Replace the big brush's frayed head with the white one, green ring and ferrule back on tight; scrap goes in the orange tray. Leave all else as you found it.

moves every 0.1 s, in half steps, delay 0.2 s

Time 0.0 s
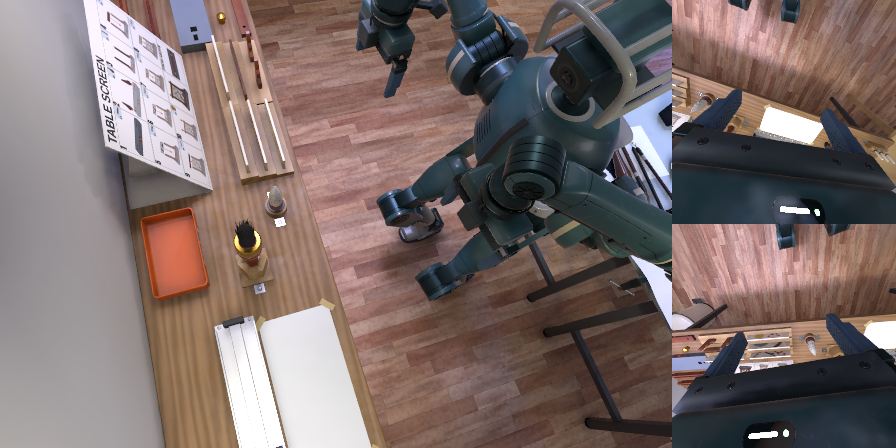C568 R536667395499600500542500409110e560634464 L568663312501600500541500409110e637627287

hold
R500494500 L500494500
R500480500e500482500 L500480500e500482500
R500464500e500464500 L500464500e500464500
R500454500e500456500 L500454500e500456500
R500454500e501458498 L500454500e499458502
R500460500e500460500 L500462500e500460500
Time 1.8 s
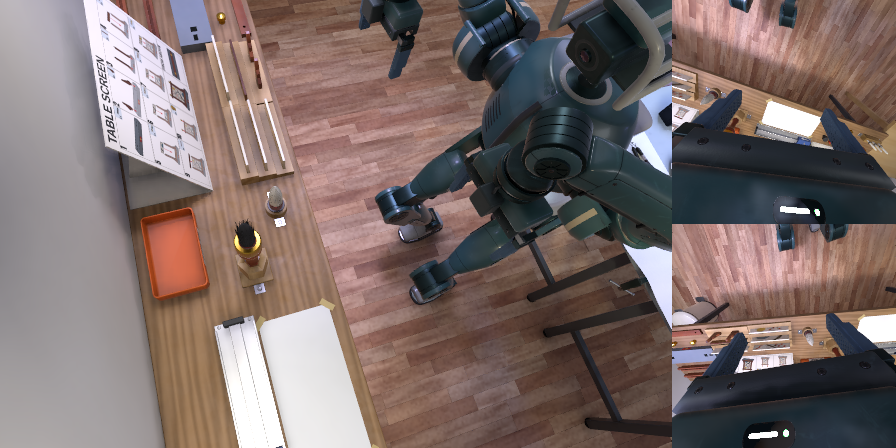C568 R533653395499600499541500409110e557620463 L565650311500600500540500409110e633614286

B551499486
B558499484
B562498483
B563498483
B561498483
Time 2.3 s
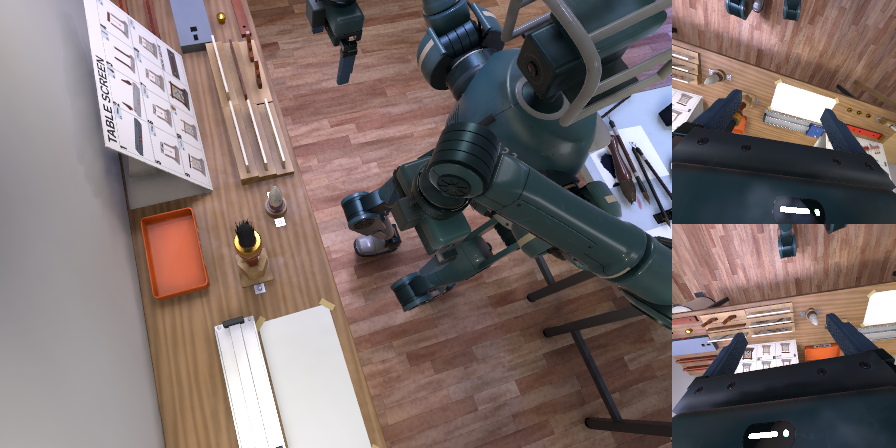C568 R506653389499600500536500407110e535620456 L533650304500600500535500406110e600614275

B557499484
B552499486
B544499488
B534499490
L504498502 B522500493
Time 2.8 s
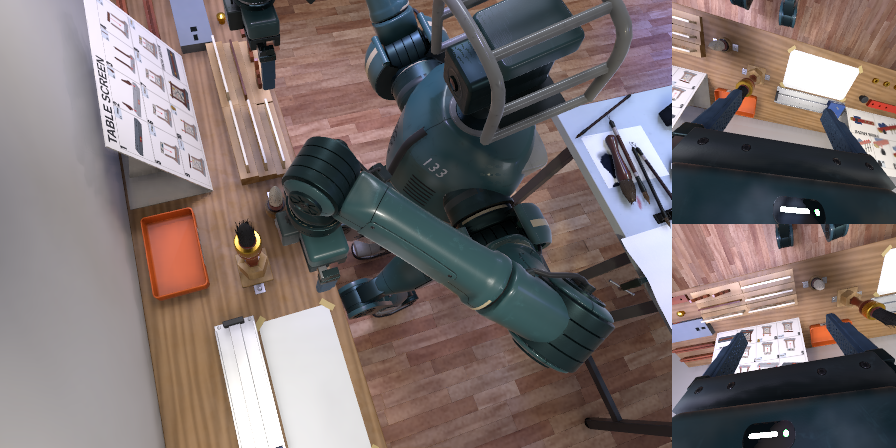C568 R478654385499600500531500405110e511620451 L499650298501600500530500405110e565614266

B510500497
hold
hold
hold
hold
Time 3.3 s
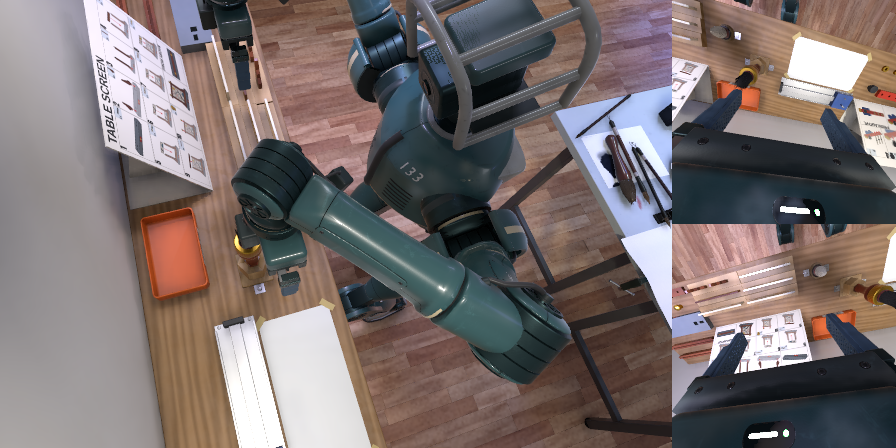C568 R473653385499600500529500404110e506620450 L493650298501600500529500404110e558614265

R500504500501504498500 L497504503502498496500
R499506502502510496495 L494508509502494494497
R497512503501520492500 L489516517503488488500
R497516503503528488492 L484522524504484484495
R496518505503530486500 L478526528508480481500
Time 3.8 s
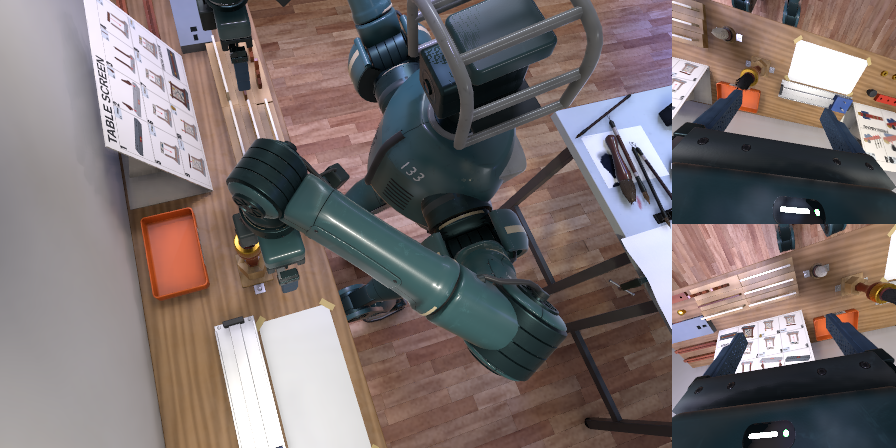C568 R472654385501600500524500403105e506620449 L493651299504600501532500405107e557614265

R498518504502532486496 L477528530511478479497
R497518503501532487500 L476530531512478477500
R496518505499532487496e484516507 L476530533514476477497e455514520
R496520505497532486500 L477530534515476480500
R497520503497532486496 L477530536515476480497
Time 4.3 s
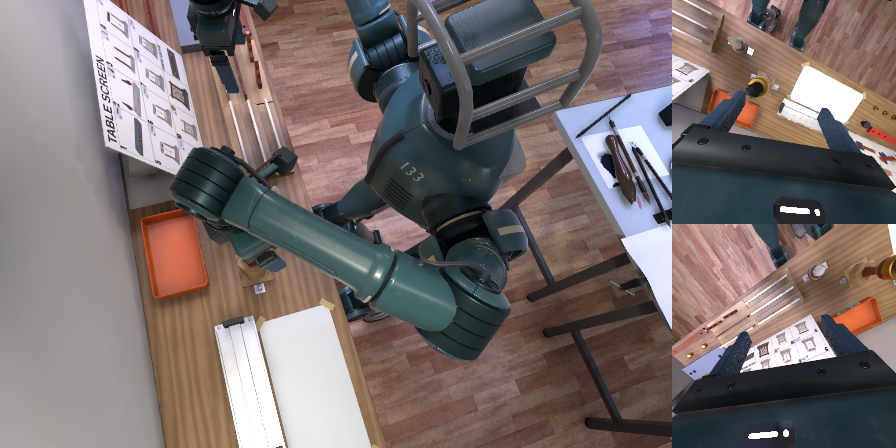C568 R471660386516599499491500400093e502623449 L486660308524596514552500415098e542617272

R499518502499532487500e488518513 L476532533515478480500
R497518503496532488496e486526518 L476532531516480483497
R496518505495532487500e492524520 L480538527515486485500
R497518503495532487496e496520520 L485544520512494486500
R497518501494532489500e495524524 L490552513511504489500
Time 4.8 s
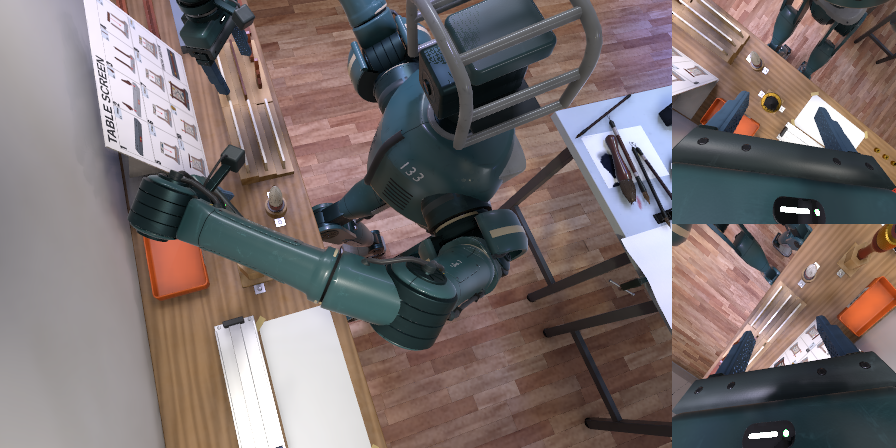C568 R470665388527596488460500408085e499628453 L480669317536587533568500426092e531625274

R497520503494532489496e493532527 L494560509507514492495
R497520503492532488500 L498566504505520493500
R497518503492532488496 L500566500505522493500
R496518500491532490500 L501560498504522495500e474530506
R495518502490534492496e503538534 L501552498504518495500e477524508
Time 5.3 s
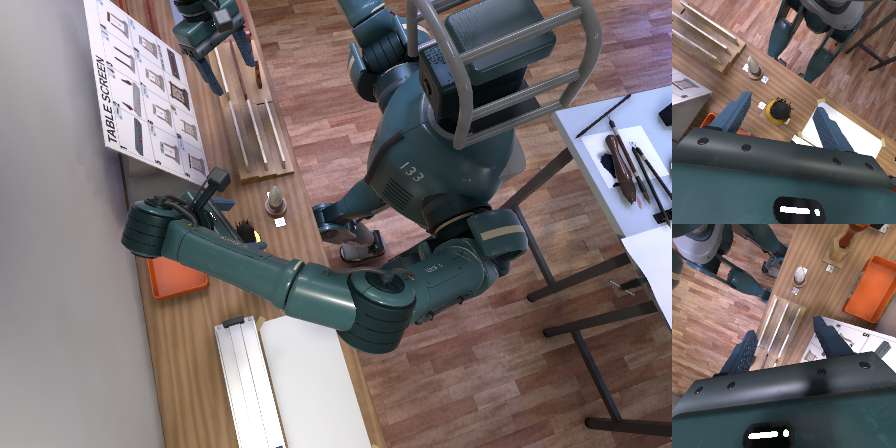C568 R469670388531591473434500425073e499636461 L478686320548581534558500418087e522635274

R496516505489534491500e505544536 L500536500502514496500
R497518503489532491496e510540534 L500522500501508498497
R496518500490532494500 L502510501
R495518502490532494496
R495516502487530495500
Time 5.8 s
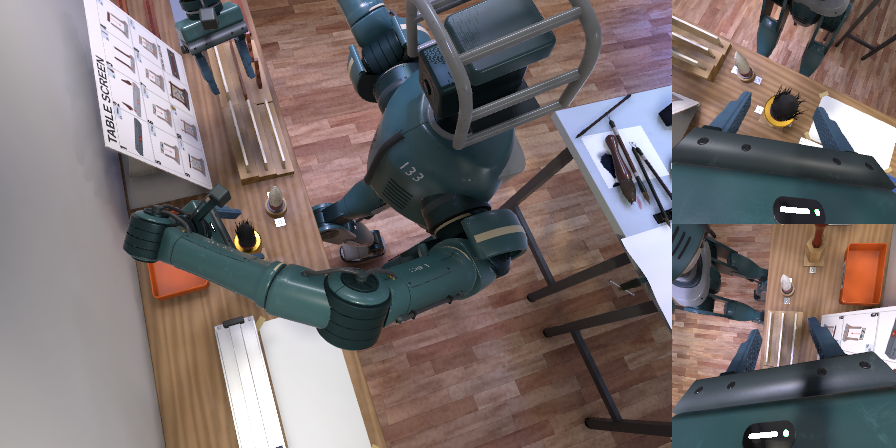C568 R468675389528585456415500447065e500644468 L478695319554579530548500412087e518639275

R495516502489528495500e515544532
R497512501493522497500
R497508501494514498500
hold
hold
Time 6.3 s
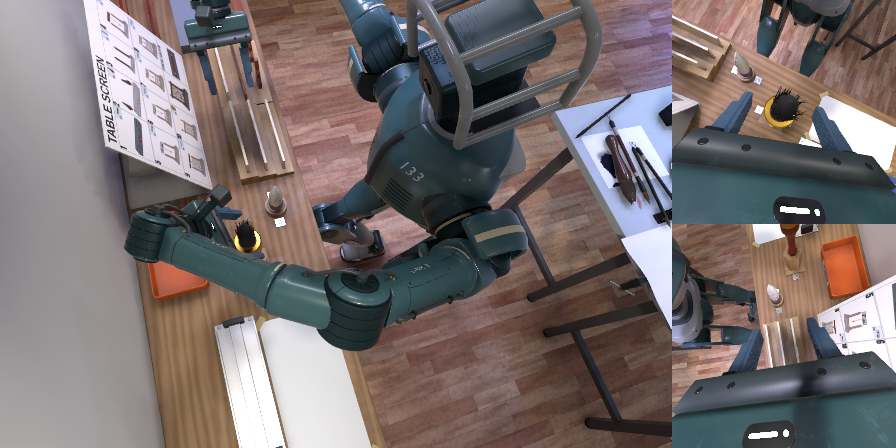C568 R467679389518579442404500471061e505655477 L479695319554579530548500412084e518639275

hold
L500506500
L500512500500502500493
L500522500
L500528500500500500492
L500532500
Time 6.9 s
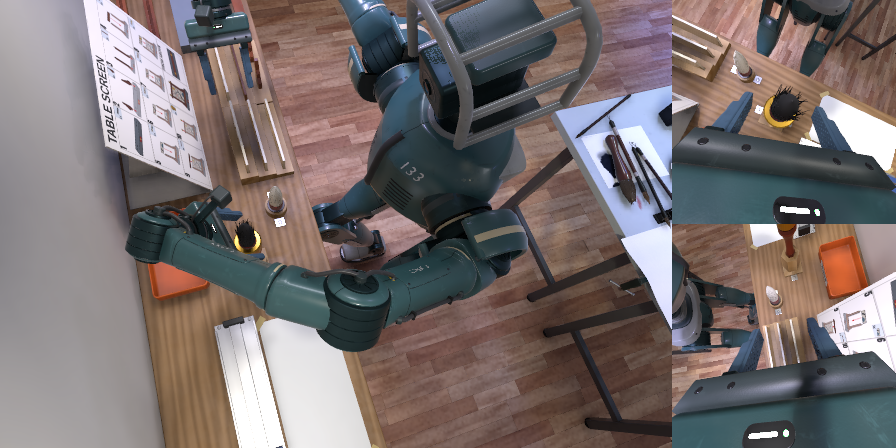C568 R466679389518579441404500471061e505655477 L479696319554579529548500412078e518640275

L500532500
L500524500
L500514500
L500506500
L500502500500500500497
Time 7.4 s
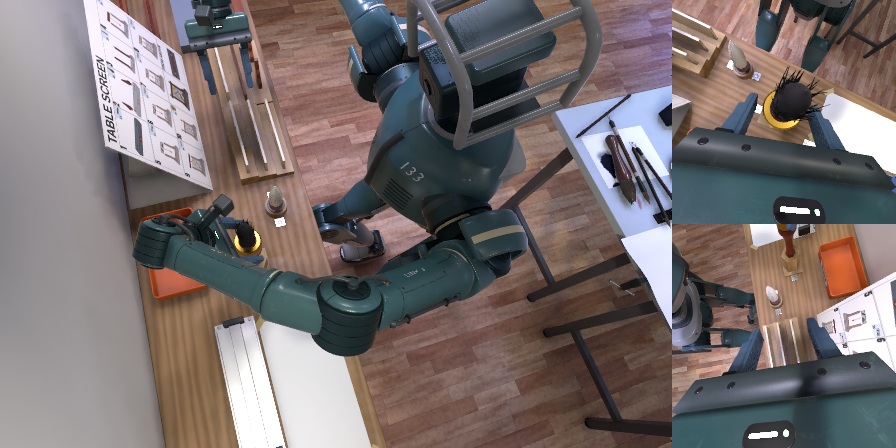C568 R466679389518579441404500471061e505655477 L479704320554579530548500412070e516643274

hold
L500500500500500500460
L500500500500500500460
L500500500500500500460
L500500500500500500460
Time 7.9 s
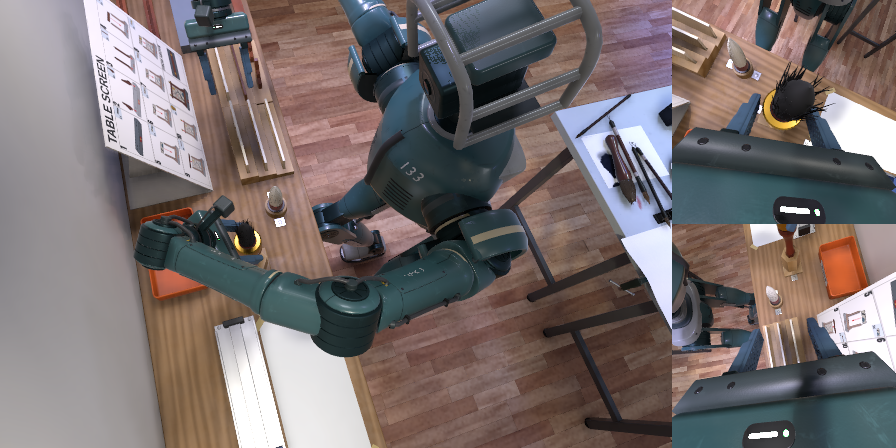C568 R466679389518579441404500471061e505655477 L479705320554579529548500412054e516643274

L500500500500500500490
L500500500500500500490
L500500500500500500490
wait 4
L500500500500490500500
L499500502500474500500e513506469
L499500502500454500500
L497500501500432500500e547504428
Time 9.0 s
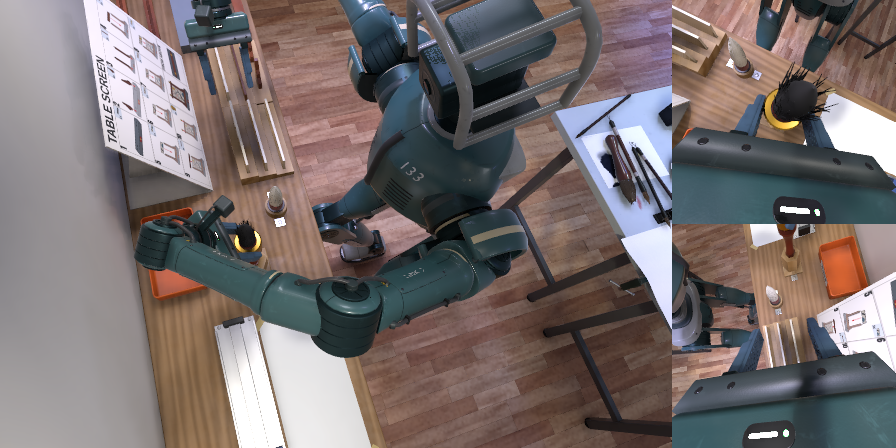C568 R466679389518579441404500471061e505655477 L479705320553579531550500414051e517643273

L497500503502412501500
L495500502501398503500e585490414
L495500502499390502500
L494500500500390500500
L494500500502390501500
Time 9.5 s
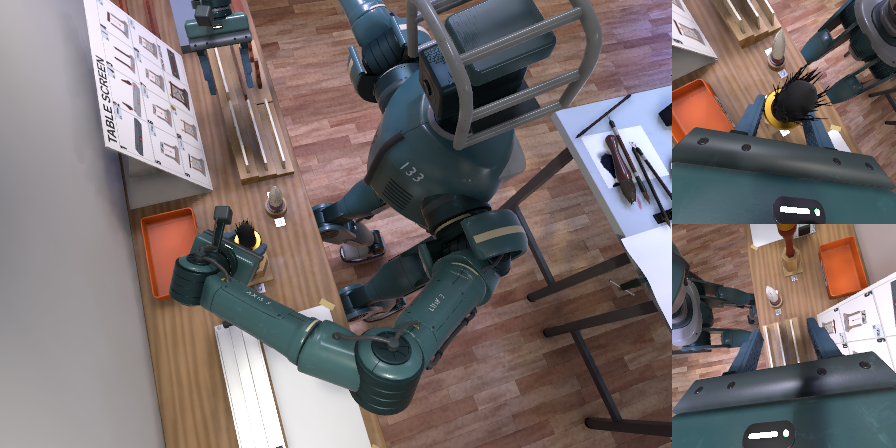C568 R467679389518579441404500471061e505655477 L478705320515579559597500476051e536641251

L495498502500396500500e567406536
L496498500500424500500
L498498499500452500500e520444545
L498500499500464500500e510468528
L498500499500466500500e507480520
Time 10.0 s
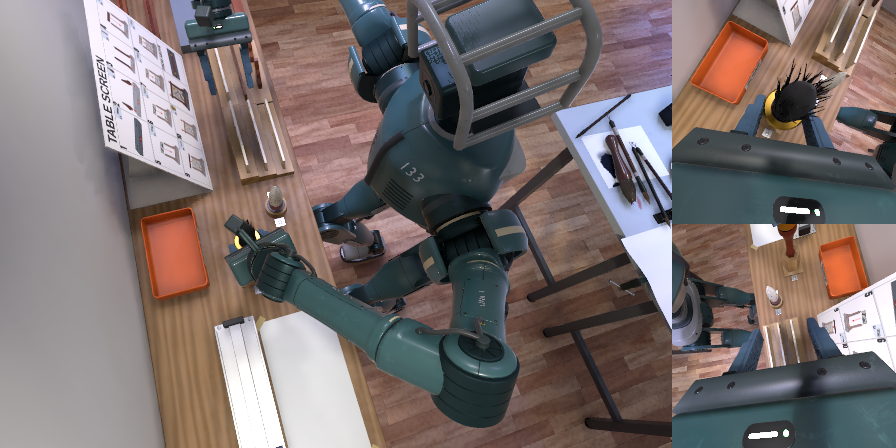C568 R467679389518579441404500471061e505655477 L476705320465579550582500557051e550625256

L498500499500466500500e506482522
L498500499501466498500e505478526
L498500499501466498500e501476530
L500500500500464500500e501476535
L500500500500464500500e500478537
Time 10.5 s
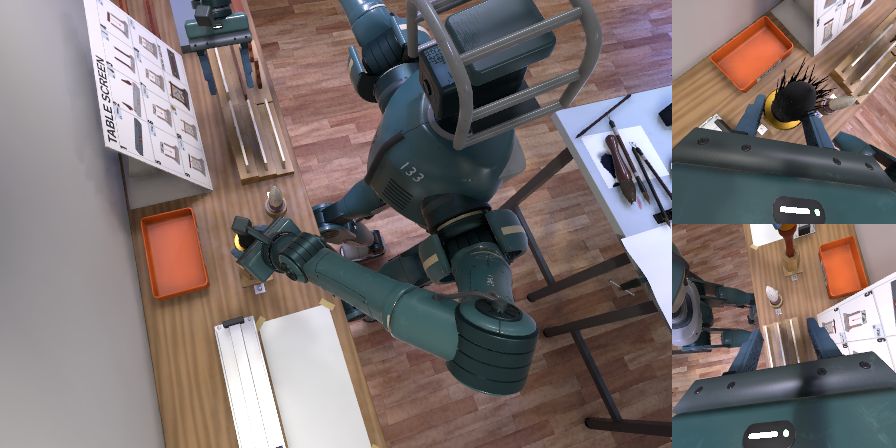C568 R466679389518579441404500471061e505655477 L476705320449579535556500583051e553616265

L498500499501464498500e494488526
L498500499503464499500e488500508
L500498500502464501500e483508495
L499498497502456501500e473512498
L497500497503432499500e453516513
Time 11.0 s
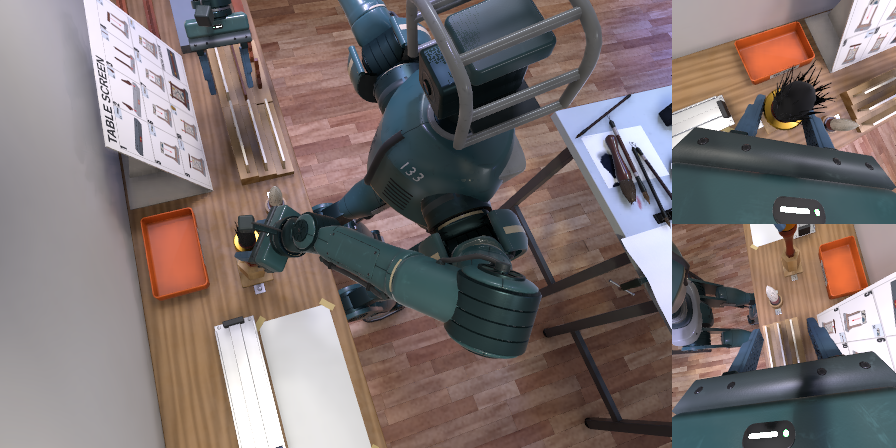C568 R466679389518579441404500471061e505655477 L476705319440579515526501597051e550614270

L498498495503410499500e436516541
L500498496502396501500
L502498494502390501500
L504500495502390501500
L503500497502390501500
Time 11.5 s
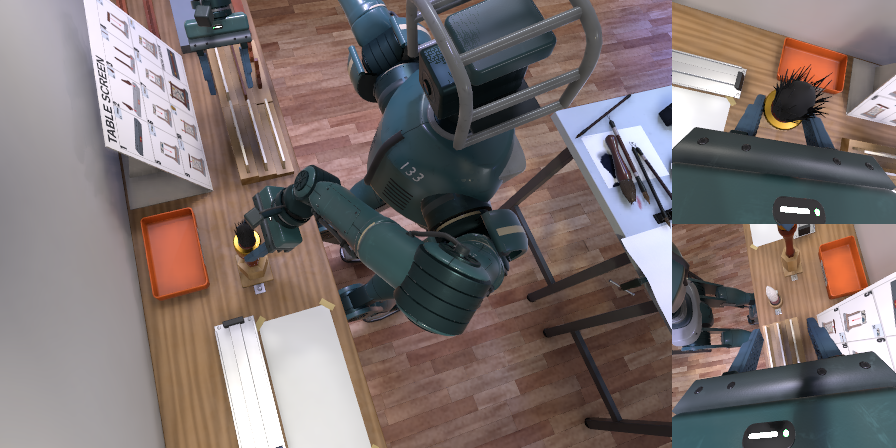C568 R466679389518579441404500471061e505655477 L476705318447579469450501587051e535616286

L505500498502390501500
L505500498502390501500
L505500498502392501500
L506500500499396502500
L504500502499410502500
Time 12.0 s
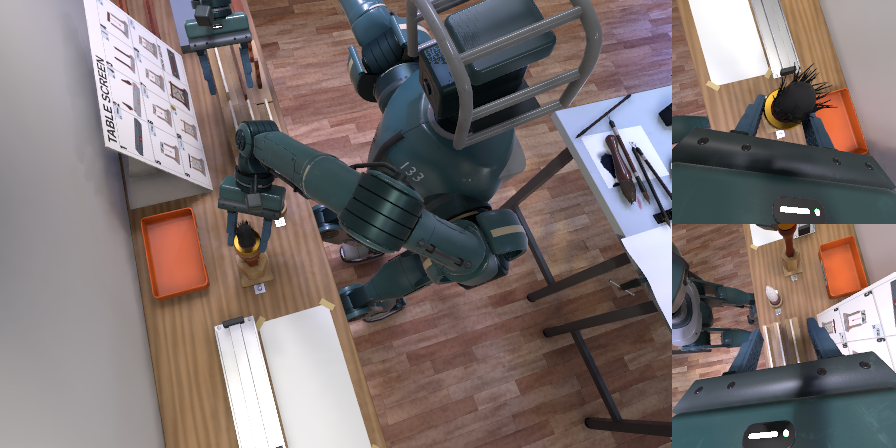C568 R466679389518579441404500471061e505655477 L477705317502579439400501498051e521625305

L504500502500426500500
L502500501500448500500
L500500500499468502517
L500500500499484502500
hold
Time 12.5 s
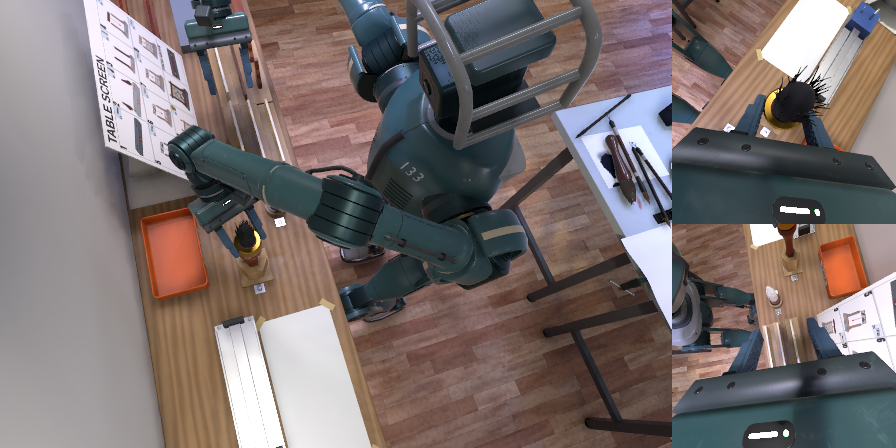C568 R466679389518579441404500471061e505655477 L478704318542578454426501433051e515633306

hold
hold
hold
L500500500500512500500
L501500498500526500500
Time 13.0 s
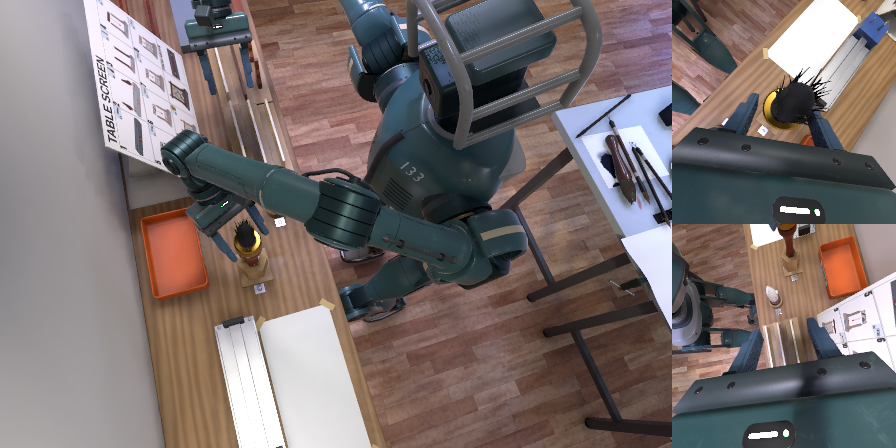C568 R466679389518579441404500471061e505655477 L478704318543579456429500430068e515633305

L498500499500546500500
L496500498502566501500
L496500498500586500500
L494498500499602502500e544450488
L493498501499608502500
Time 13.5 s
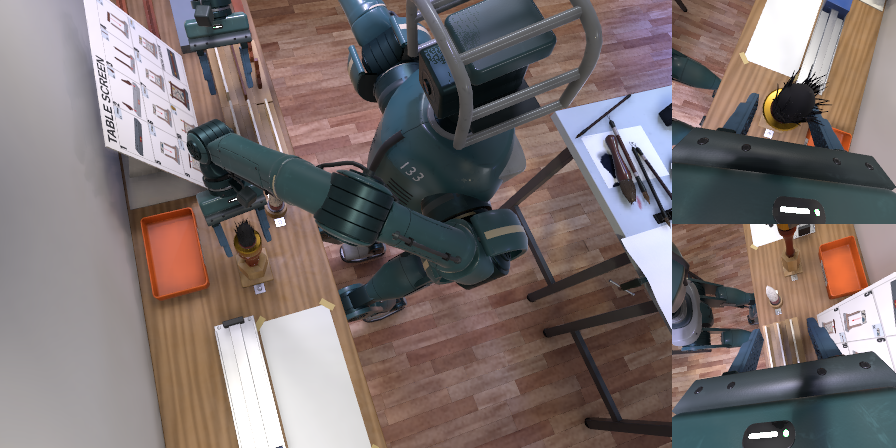C568 R466679389518579441404500471061e505655477 L478705317515579440403500475068e520627305

L495498502500608500500
L495500502500608500500
L496500505500610500500
L496500505500610500500e552490398
L498500506500608500500
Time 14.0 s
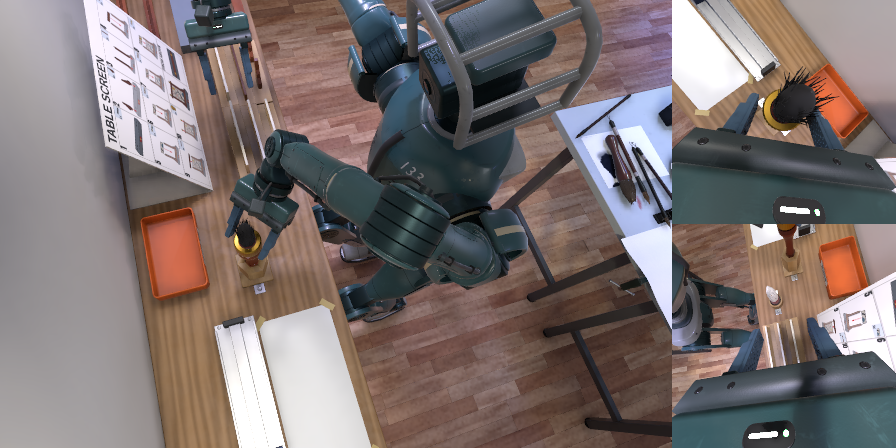C568 R466679389518579441404500471061e505655477 L476704318455579458431500572068e533616290

L500500506500604500500e552524379
L500500504499600502500
L500500504499584502500e544538408
L500500504500566500500
L498500504500558500500
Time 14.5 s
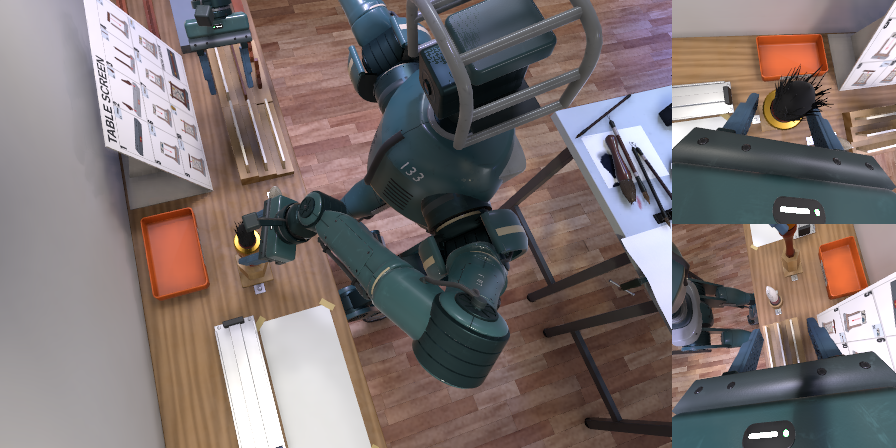C568 R467679389518579441404500471061e505655477 L476704319439579512519499598068e547623260

L499500502499556502500e512556438
L502500501499556502500e504578432
L503500499498558499500
L502500501497558501500
L501502503499558502500
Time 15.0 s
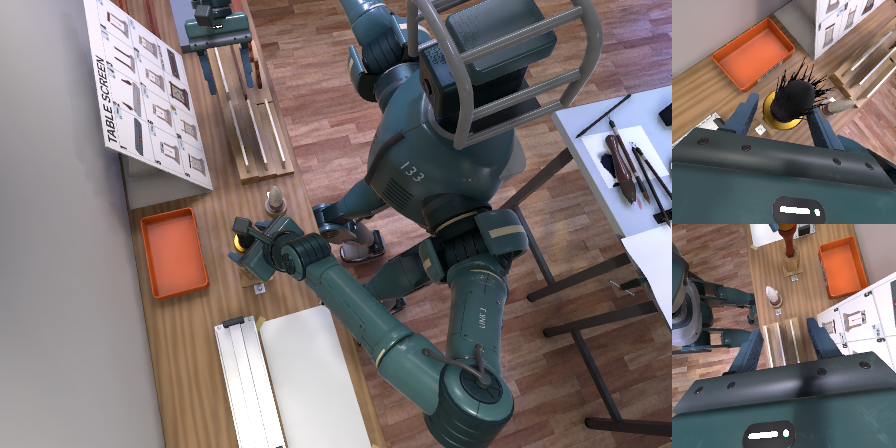C568 R467679389518579441404500471061e505655477 L476704320452578540563499578068e550635246

L504502502497566501500
L504500500497576501500
L504500502500584500500
L504502502500596500500
L506502500499606502500e415530550
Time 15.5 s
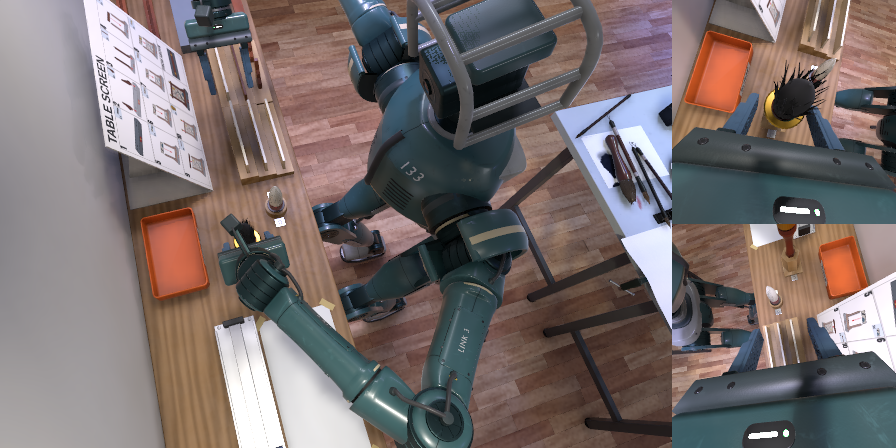C568 R467679389518579441404500471061e505655477 L477704320491579561599500516068e542656240

L506502500499610502500
L505500498499604502500
L505500498498590499500e430502577
L503502497497572501500
L502502496497550501500
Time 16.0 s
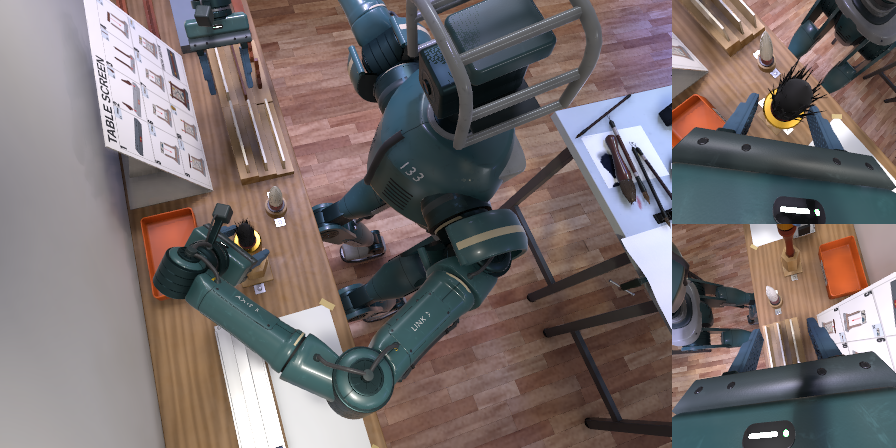C568 R466679389518579441404500471061e505655477 L478704320545578544569501428068e519662258

L502500496497530501460
L501500498499514502460
L500500500500504500460
L500500500498500499460
L501500498498498499490
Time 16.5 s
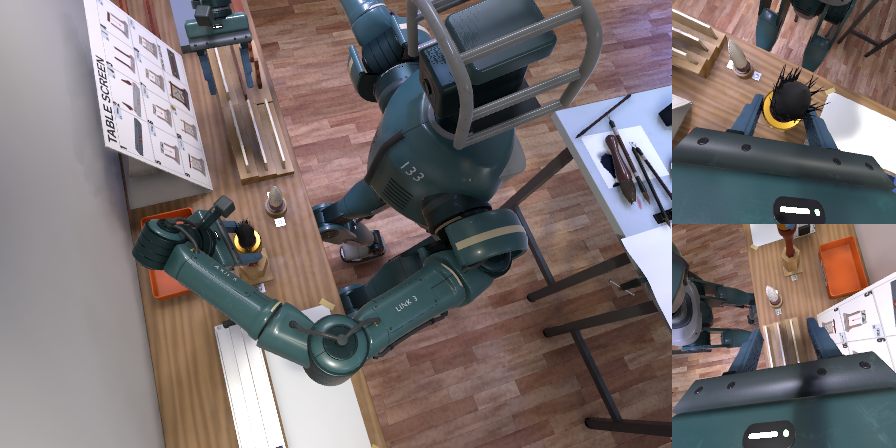C568 R467679389518579441404500471061e505655477 L479704320554579530547501412053e514662265

L501500498500498500490
L501500498500500500490
hold
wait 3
L500500500498488499500
L500500500498474499500
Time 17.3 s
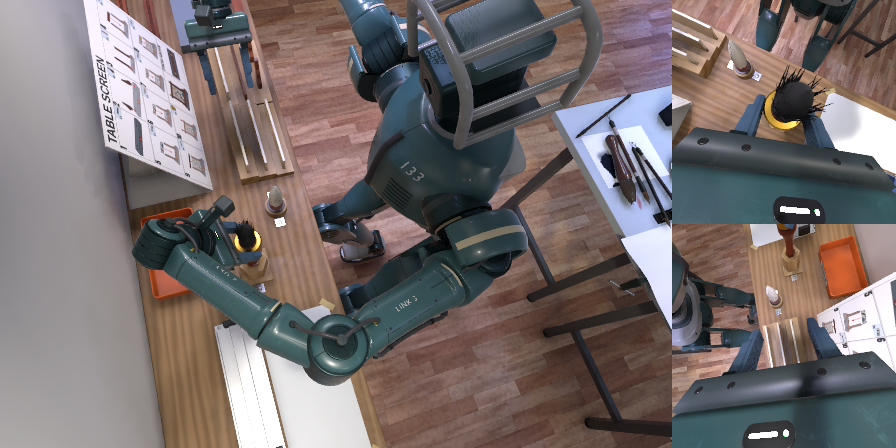C568 R466679389518579441404500471061e505655477 L479704320554579530547501412051e514662265

L500500500500454500500
L497500501500434500500e548492442
L497502501500414500500
L496502500500398500500
L494502500500390500500e593476430
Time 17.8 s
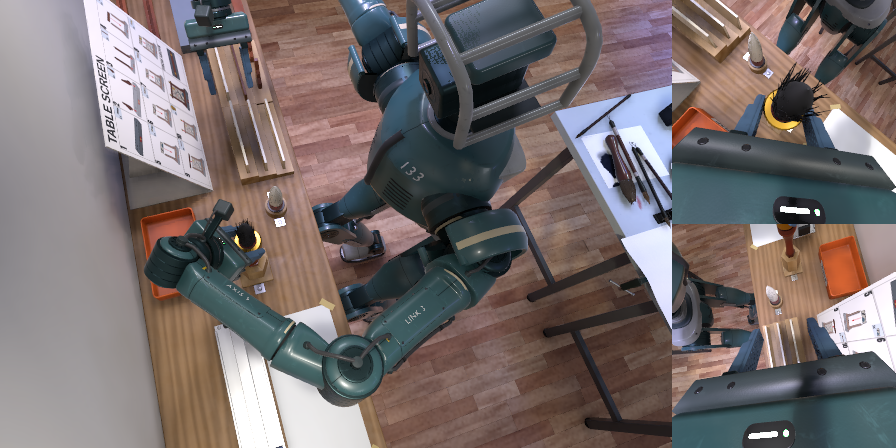C568 R466679389518579441404500471061e505655477 L478704320541579546574501433051e521662256

L494500500500392500500
L494500500500404500500
L494500498500414500500e557448487
L496500498502422501500
L496500498502434501500
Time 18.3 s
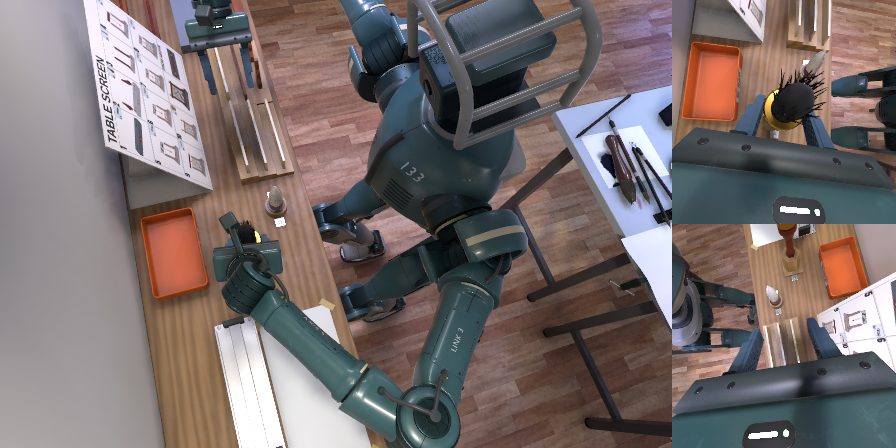C568 R467679389518579441404500471061e505655477 L477704320481579558595500532051e546652239

L496500498501442498500e516422535
L498500499501444498500
L498500499500446500500
L499500497501446498500e493450545
R500500500 L499500497503446499500e478488521
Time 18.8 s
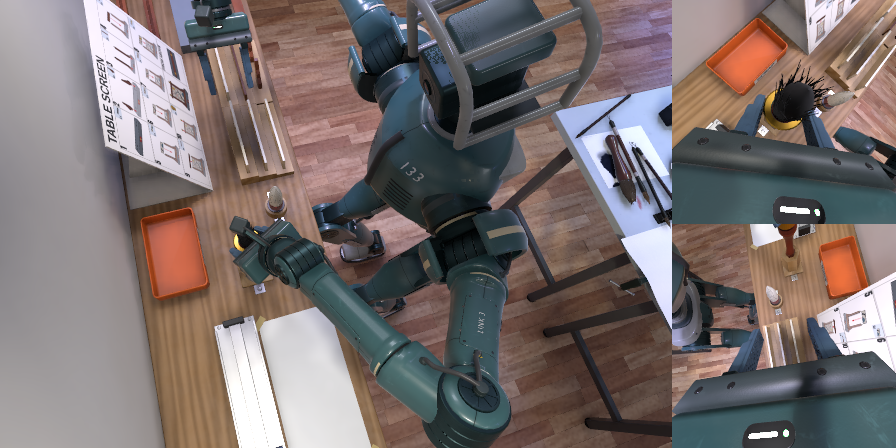C568 R467679389518579441404500471061e505655477 L476704320452579540564500577051e551635246

L499500497503444499500e467508512
L499500497501440498500e451518514
L500500496503420497500e435506543
L500500494503398497500
L500500496503390499500
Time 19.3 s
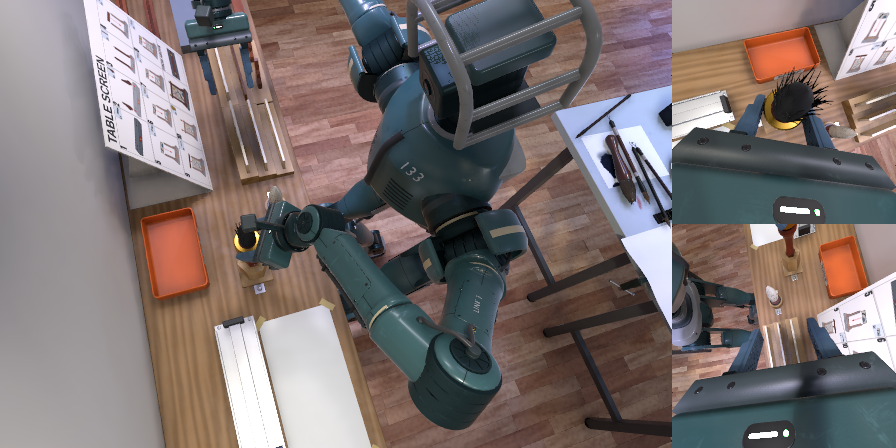C568 R467679389518579441404500471061e505655477 L476704319439579509516501599051e544630254

L502500494503390499500e440480616
L502500494504390502500
L504500495504388502500
L503502497502388501500e460512581
L505502498502390501500
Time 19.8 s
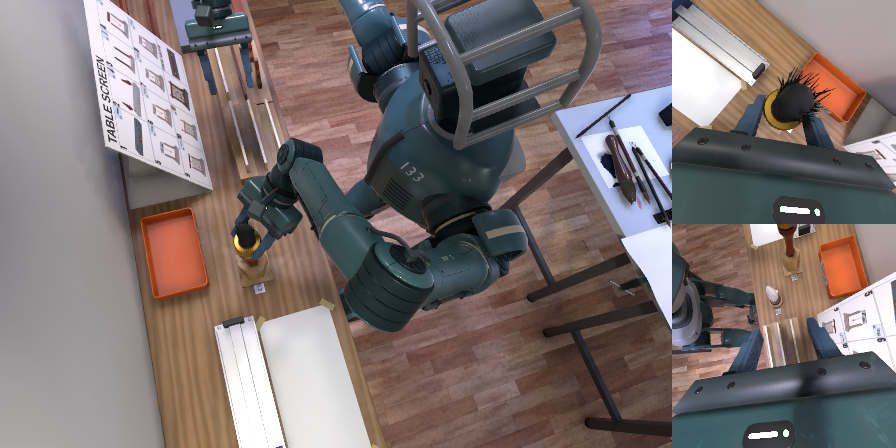C568 R467679389518579441404500471061e505655477 L477704317466579449418501557051e523627287

L505502498501392503500
L504502500501398503500
L504502502501412503500
L502502501501428503500
L501502498501448503500e493512501
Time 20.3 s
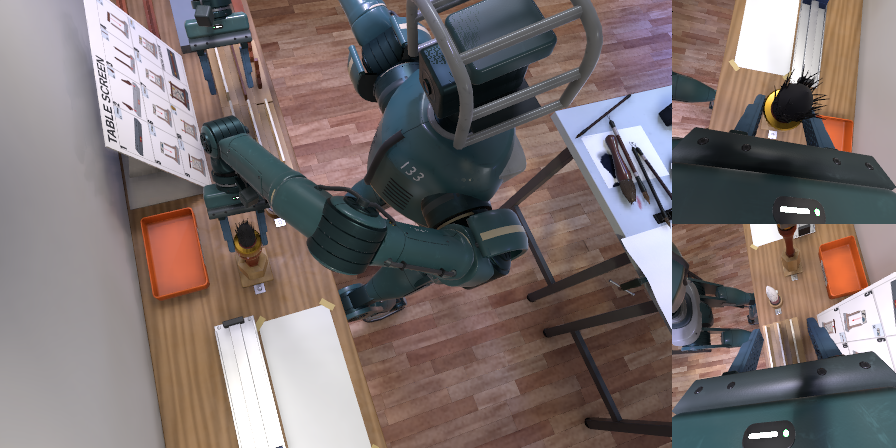C568 R466679389518579441404500471061e505655477 L478704318526578444409501459051e514635299

L500502500501468503517e503498510
L498502499501486503500
hold
hold
hold
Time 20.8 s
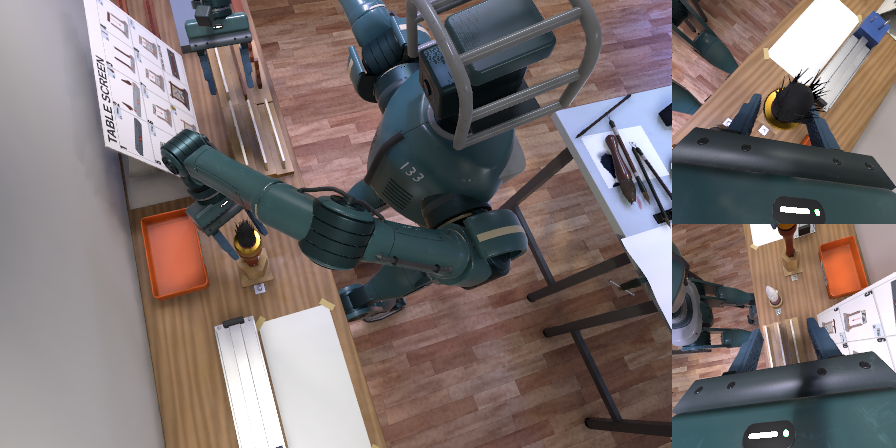C568 R467679389518579441404500471061e505655477 L478704318543579457429500430066e513637300

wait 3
L503500499
hold
hold
L500500500500502500500
L500500500500512500500
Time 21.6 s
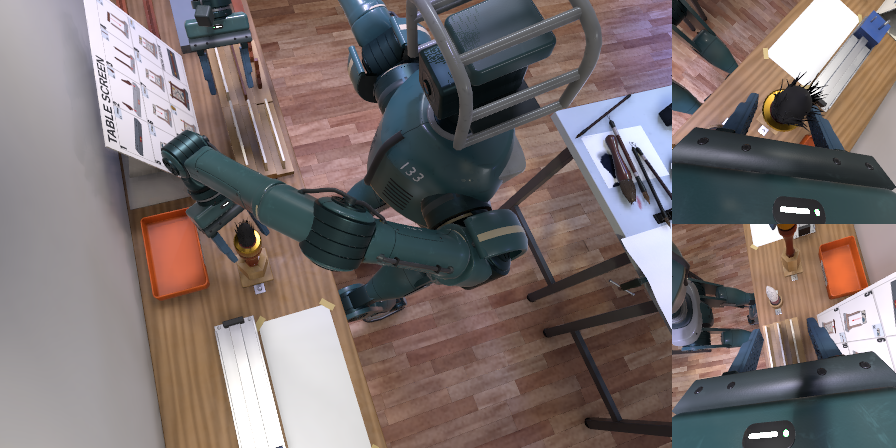C568 R467679389518579441404500471061e505655477 L479704318543579457429500430068e513636299

L500500500500526500500
L498500499500546500500
L496500498500566500500
L494500500500586500500
L494498500500600500500
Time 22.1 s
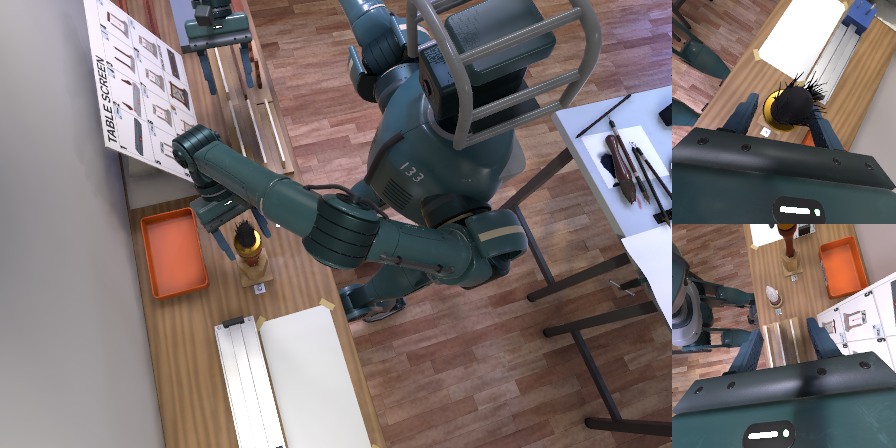C568 R467679389518579441404500471061e505655477 L478704317533579449416500446068e514634300

L494498500499606502500
L495500502499608502500e544460451
L494500504500608500500
L496500505498610499500
L496500505500610500500
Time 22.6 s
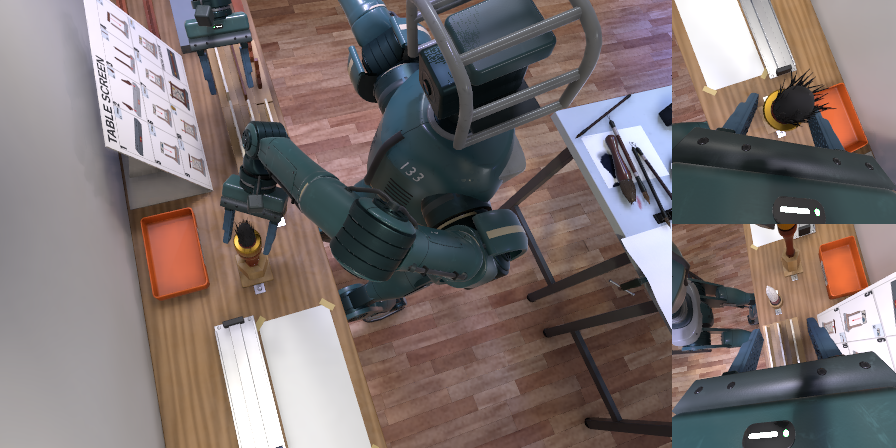C568 R467679389518579441404500471061e505655477 L477704317471579446412500547068e526622288

L498500506500608500500e556514385
L498500504498604499500
L500500506498600499500e561544389
L500502504500588500500
L500500504500572500500
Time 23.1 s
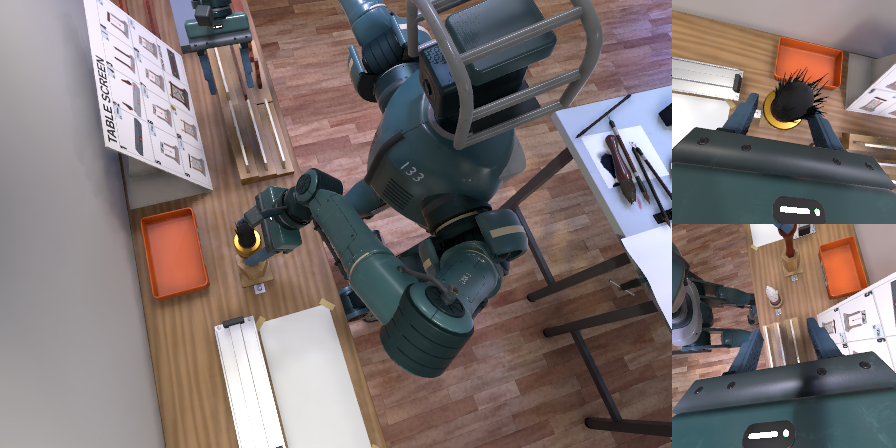C568 R467679389518579441404500471061e505655477 L476704319440579491485501599068e538625263

L501500503500564500500e532536453
L501500503500562500500
L501500503500562500500e509560456
L502500501499562502500
L502502501497562501500
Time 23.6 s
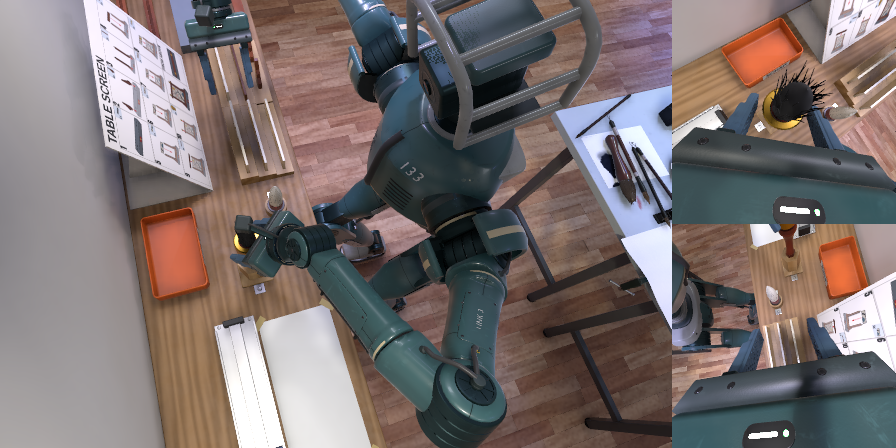C568 R467679390518579441404500471061e505655477 L476704320449579533554500584068e549637245

L502502501498568499500
L504502502500574500500
L504500502500580500500
L506500502498592499500
L506502502500604500500e418528547
